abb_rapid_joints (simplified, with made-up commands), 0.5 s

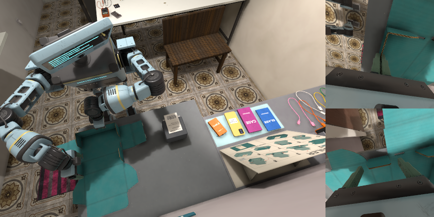R joints 137 23 -105 73 -74 85 -43, 612 -144 47, -1 1 -100, -100 -2 1, 99. L joints 137 19 -94 110 -78 79 1, 427 -2 63, 2 -14 -99, 100 2 2, 2. Torso joints 321. Base. Camera 856 265 862, -48 10 -87, 28 96 -4
T_ROB_R: MoveAbsJ [136.8,22.9,-104.8,73.2,-74.1,85.2,-43.1], v10, fine, tool0;
T_ROB_R: g_MoveTo 98.6;
T_ROB_L: MoveAbsJ [137.1,19.1,-93.7,109.6,-78.1,78.8,1.0], v10, fine, tool0;
T_ROB_L: g_MoveTo 2.5;
Set_torso [320.9];
Set_base [0.0,0.0,0.0];

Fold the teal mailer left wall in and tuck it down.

T_ROB_R: MoveAbsJ [140.2,29.4,-106.1,84.4,-72.6,85.2,-39.0], v100, fine, tool0;
T_ROB_L: MoveAbsJ [135.8,19.1,-94.5,109.6,-78.9,77.6,0.9], v20, fine, tool0;
T_ROB_L: g_MoveTo 0.0;
Set_torso [319.8];
Set_base [-0.1,-0.2,0.0];
